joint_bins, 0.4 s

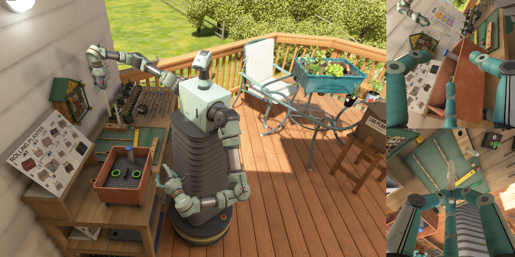R joints 130 72 -111 69 -140 141 -50, 420 -606 1255, 1 0 -100, -99 15 -1, 4, tips 0 -9 146, 10 5 146, -8 5 146. L joints 17 44 -20 97 -72 92 130, 390 154 1077, -12 -99 0, -86 10 -50, 67, tips 0 42 146, 36 -21 147, -36 -21 146. Torso joints 489. Base. Camera 752 900 1999, -47 -64 -61, -81 58 1

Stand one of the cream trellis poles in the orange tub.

113 112 154 169 144 132 188 19 128 128 128 128 128 128 128 128 128 128 128 128 128 128 128 128 121 128 128 128 128 128 128 128 128 128 128 128 128 128
